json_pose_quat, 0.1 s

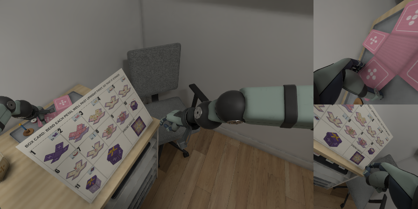R 447 -10 153, 1 0 -100, 70 71 0, 0, tips 28 66 79, 24 93 102, 5 34 54, -8 31 49. L 526 625 17, -3 4 -100, -78 -62 0, 75, tips 16 3 105, 19 -87 105, 3 -82 105, -12 -83 104. Base. Camera 134 12 611, 69 8 -72, 12 -99 0
{"right": {"position": [0.447, -0.010, 0.153], "rotation": [0.004, 0.381, 0.925, 0.001], "gripper": 0.000, "thumb": [0.028, 0.066, 0.079], "index": [0.024, 0.093, 0.102], "middle": [0.005, 0.034, 0.054], "ring": [-0.008, 0.031, 0.049]}, "left": {"position": [0.526, 0.625, 0.017], "rotation": [0.010, -0.900, 0.435, 0.023], "gripper": 0.075, "thumb": [0.016, 0.003, 0.105], "index": [0.019, -0.087, 0.105], "middle": [0.003, -0.082, 0.105], "ring": [-0.012, -0.083, 0.104]}, "base": [0.000, 0.000, 0.000]}

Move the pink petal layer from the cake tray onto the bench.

{"right": {"thumb": [0.027, 0.065, 0.079], "index": [0.024, 0.092, 0.102], "middle": [0.005, 0.033, 0.054], "ring": [-0.008, 0.032, 0.050]}, "left": {"position": [0.526, 0.626, 0.028], "gripper": 0.060, "thumb": [0.016, -0.008, 0.106], "index": [0.019, -0.081, 0.106], "middle": [0.003, -0.079, 0.105], "ring": [-0.011, -0.081, 0.104]}}
